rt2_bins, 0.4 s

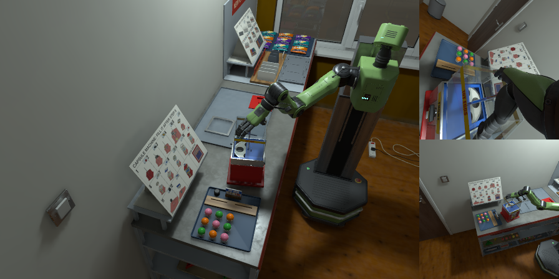R 600 -519 290, -14 -22 -97, 86 -50 -1, 96, tips 16 -29 112, 21 130 107, 5 131 108, -9 131 104. Base. Camera 1659 -313 1210, -69 -27 -67, -35 94 -2

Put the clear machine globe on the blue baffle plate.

0 129 129 121 127 130 128 0 128 128 128 128 128 128 128 128 128 128 128 128 128 128 128
